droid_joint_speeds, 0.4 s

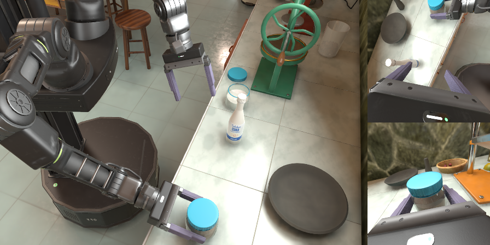R joints 86 56 28 112 129 54 -22, 494 -547 46, 92 -28 -27, -29 -96 0, 85. L joints -50 44 -6 99 -18 28 -42, 464 -214 200, 28 -30 -91, -93 14 -33, 101. Torso joints 535. Camera 437 -877 815, -1 66 -75, 100 2 1

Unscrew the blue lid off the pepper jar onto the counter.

[-0.03, 0.00, -0.04, 0.26, -0.33, 0.01, -0.10, 0.40, 0.16, 0.00, 0.21, -0.01, -0.31, 0.06, -0.73, 0.08, -0.001]
